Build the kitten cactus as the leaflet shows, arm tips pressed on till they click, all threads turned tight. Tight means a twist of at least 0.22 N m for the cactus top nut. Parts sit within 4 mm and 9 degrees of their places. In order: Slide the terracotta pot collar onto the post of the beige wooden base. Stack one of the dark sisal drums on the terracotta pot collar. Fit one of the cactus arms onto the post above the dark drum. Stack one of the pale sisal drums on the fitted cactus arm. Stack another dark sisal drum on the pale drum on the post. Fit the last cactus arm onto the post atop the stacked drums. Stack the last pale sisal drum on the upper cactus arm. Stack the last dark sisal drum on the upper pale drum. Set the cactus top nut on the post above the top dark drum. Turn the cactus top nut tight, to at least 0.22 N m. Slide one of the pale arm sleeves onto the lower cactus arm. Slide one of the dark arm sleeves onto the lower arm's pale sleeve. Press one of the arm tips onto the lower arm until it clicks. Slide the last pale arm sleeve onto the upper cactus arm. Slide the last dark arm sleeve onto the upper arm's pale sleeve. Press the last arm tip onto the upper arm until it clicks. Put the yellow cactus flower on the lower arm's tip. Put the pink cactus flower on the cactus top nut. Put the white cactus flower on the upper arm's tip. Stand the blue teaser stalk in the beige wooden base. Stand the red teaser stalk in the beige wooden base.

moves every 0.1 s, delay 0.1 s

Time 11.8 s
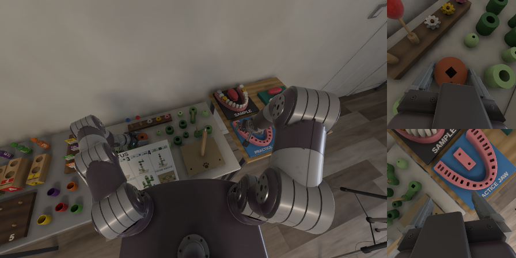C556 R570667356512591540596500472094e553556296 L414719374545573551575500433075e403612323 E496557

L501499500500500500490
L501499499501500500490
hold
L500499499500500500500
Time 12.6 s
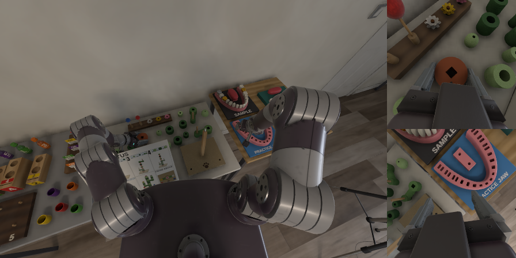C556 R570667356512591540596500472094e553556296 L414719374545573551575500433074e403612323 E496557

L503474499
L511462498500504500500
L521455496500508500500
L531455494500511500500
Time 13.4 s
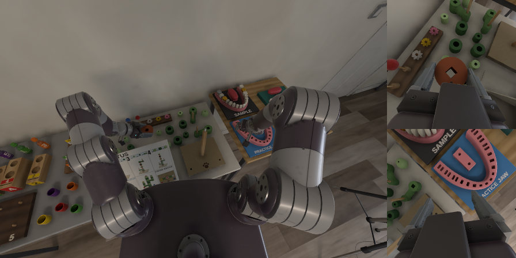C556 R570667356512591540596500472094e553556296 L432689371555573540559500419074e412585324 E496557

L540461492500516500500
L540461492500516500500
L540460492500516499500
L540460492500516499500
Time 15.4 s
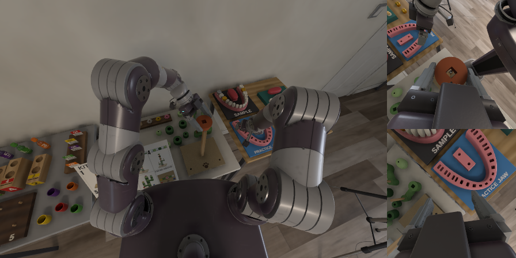C556 R570667356512591540596500472094e552556296 L513633342558574464448500415074e463550309 E496557

hold
hold
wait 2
L499499499500501500500
hold
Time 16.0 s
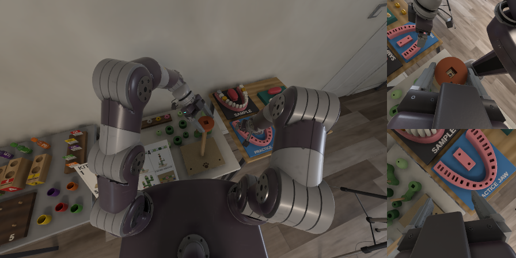C556 R570667356512591540596500472094e553556296 L514633342558573464448500415074e464549309 E496557

hold
L499499499
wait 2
L498504497
L498510496
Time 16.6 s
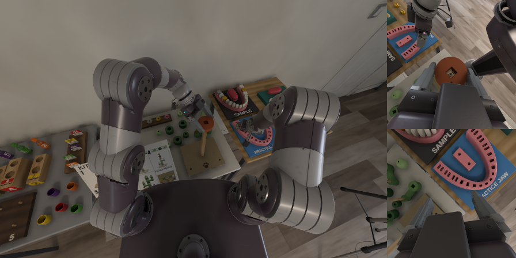C556 R570667356512591540596500472094e553556296 L514633342558573464447500415074e464550309 E496557

L498514496
L499515498
L499515499
L499516499
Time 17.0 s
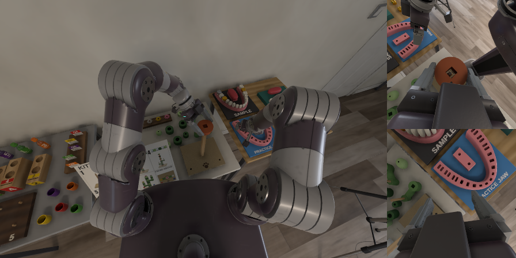C556 R570667356512591540596500472094e553556296 L514640341558573464447500415074e465552311 E496557

L499523499
L499531499
L499539499
L499543499
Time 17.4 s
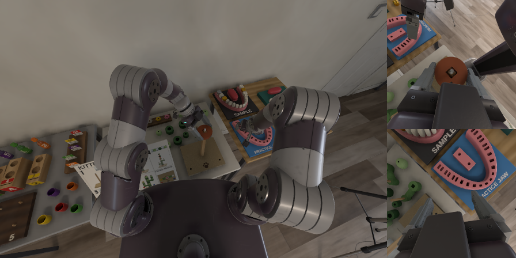C556 R570667356512591540596500472094e553556296 L514652341558573464447500415074e466557316 E496557

L499544500
L499545499
L499545499
L499545500
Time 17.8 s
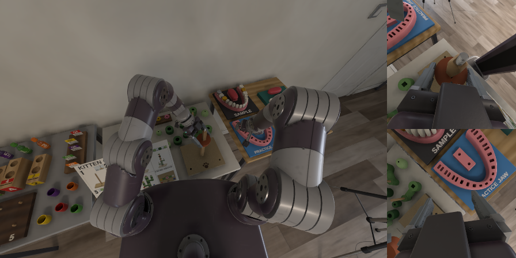C556 R570667356512591540596500472094e553556296 L514672341558573463447500415074e469569324 E496557

L499545500
L499546500
L499545500
L499544499
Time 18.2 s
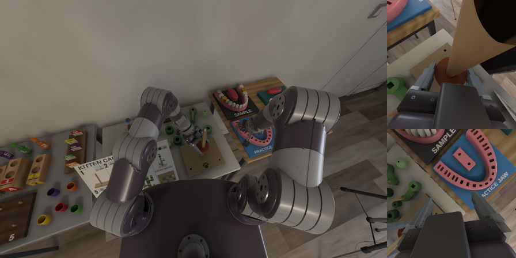C556 R570667356512591540596500472094e553556296 L513692341558573463446500416074e471585331 E496557

L499541499
L499536500
L499525500
L499514500
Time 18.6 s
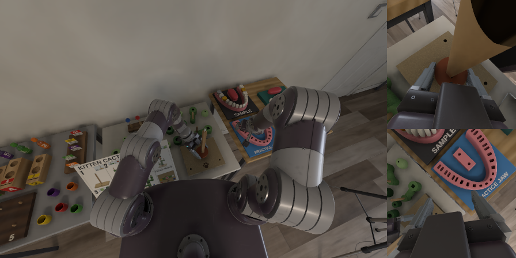C556 R570667356512591540596500472094e553556296 L513709340558573463447500415074e472602334 E496557

L499506499
hold
hold
hold
L500501500
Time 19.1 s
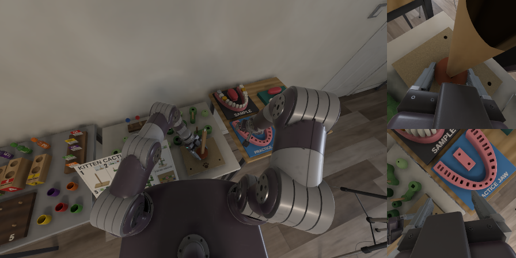C556 R570667356512591540596500472094e553556296 L513712340558573464447500415074e472606335 E496557

L500503500
L499504500
L499505499
L499505500
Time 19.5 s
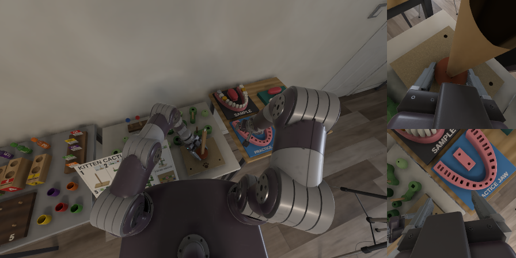C556 R570667356512591540596500472094e553556296 L513713341558573464447500415074e472607335 E496557

L499499499
hold
hold
hold
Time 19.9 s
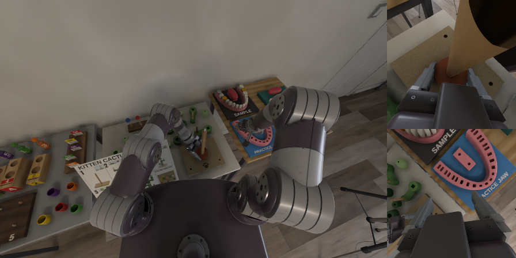C556 R570667356512591540596500472094e553556296 L513713340558573464447500415074e472607335 E496557

hold
hold
L500499500500500500520
hold
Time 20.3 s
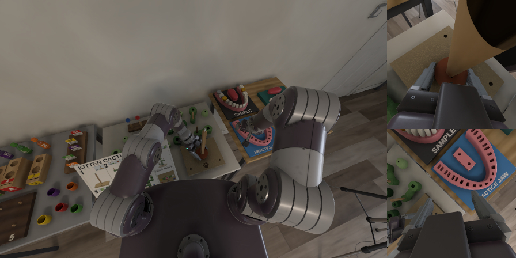C556 R570667356512591540596500472094e553556296 L513713340558573464447500415074e472607335 E496557

hold
hold
L499499499
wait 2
L492491504
L484482509500499500500
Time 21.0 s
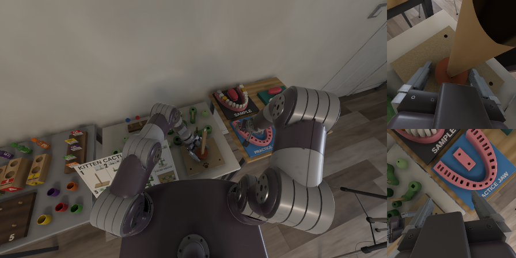C556 R570667356512591540596500472094e553556296 L513713341558573464447500415094e472607335 E496557

L477478515500495500500
L472479520500491500484
L471484522500487500500
L474490522500484500500
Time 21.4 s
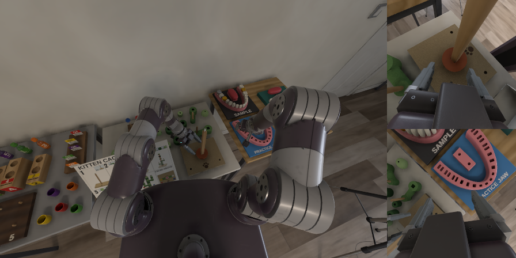C556 R570667356512591540596500472094e553556296 L503704349561573470456500410078e464600336 E496557

L474495524500482500500
L474499525500482500500
L473500525500482500500
L471500526500481500500
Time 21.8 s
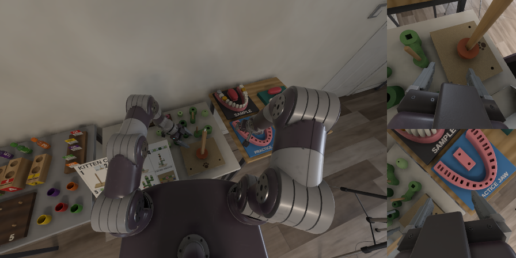C556 R570667356512591540596500472094e553556296 L492703360567573487481500402078e453598337 E496557

L471500526500482500500
L470500527501482500500
L469501528501481500500
L468502529500481500500
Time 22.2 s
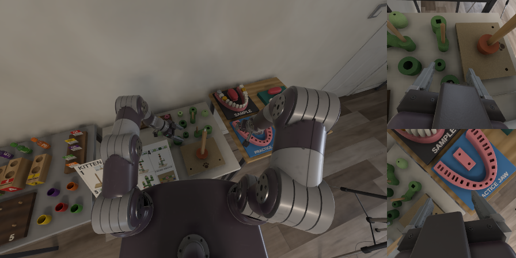C556 R570667356512591540596500472094e553556296 L479703372568573506509500400078e444598337 E496557

L467503530500481500500
L466504531501481501500
L468507528501483501500
L472509525500486500500
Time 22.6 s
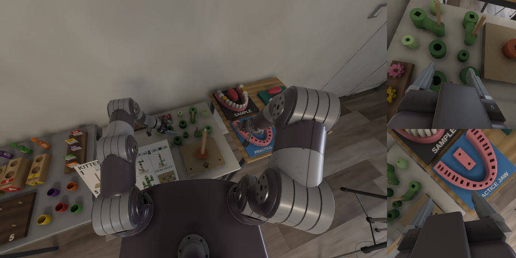C556 R570667356512591540596500472094e553556296 L465705385563573525536500407078e436602336 E496557

L481511516500492500500
L489510508
L496506503501499501500
hold
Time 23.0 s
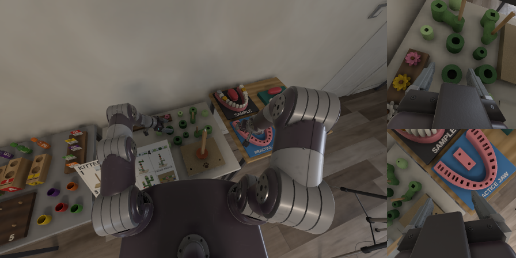C556 R570667356512591540596500472094e553556296 L458710391561573531545500411078e431609336 E496557

hold
hold
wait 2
L501499499
hold
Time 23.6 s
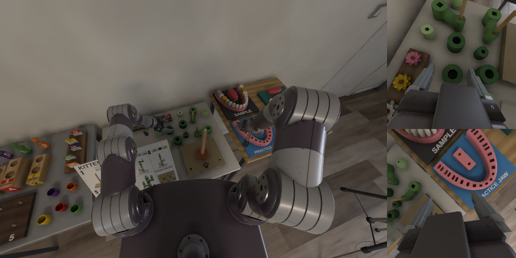C556 R570667356512591540596500472094e553556296 L458710391560573531546500411078e431609336 E496557

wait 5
L501500498
L502501496
L502502495
L501502496
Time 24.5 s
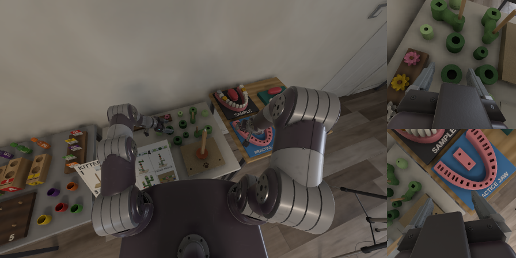C556 R570667356512591540596500472094e553556296 L459710391560573531546500411078e432609336 E496557

L501503497
L500505498
L500505499
L500504500
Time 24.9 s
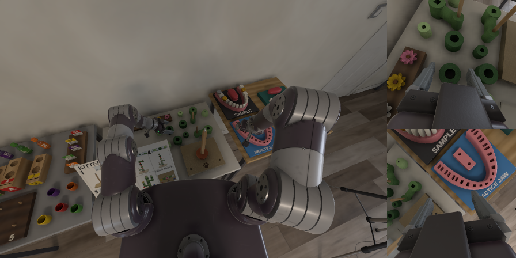C556 R570667356512591540596500472094e553556296 L459712390560573531546500411078e432611336 E496557

L500504500
L500505499
L500505499
L500505499
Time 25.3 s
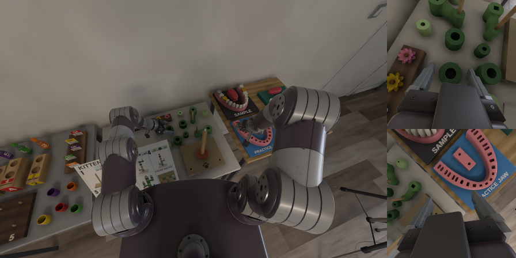C556 R570667356512591540596500472094e553556296 L459715390560573531546500411078e432613336 E496557

L500505499
L500504499
L500504499
L500505499
